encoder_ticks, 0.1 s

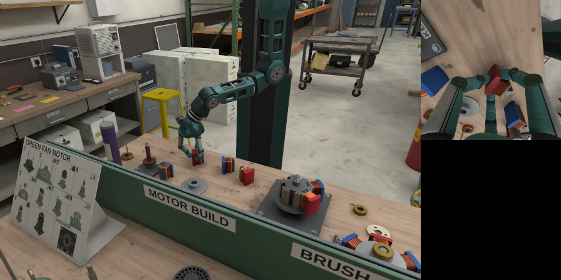R joints 56 -10 93 -15 -45 -157, 230 -262 805, 0 0 -100, -30 95 0, 26, tips 0 -10 151, 23 13 151, -23 13 151. Torso joints 809. Base. Camera 1159 -12 1383, -87 -17 -47, -17 98 -3
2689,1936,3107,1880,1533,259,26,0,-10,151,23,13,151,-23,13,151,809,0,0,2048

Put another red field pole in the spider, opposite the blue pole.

2685,1930,3138,1883,1509,256,11,0,11,138,-4,-3,135,5,-3,134,809,0,0,2048
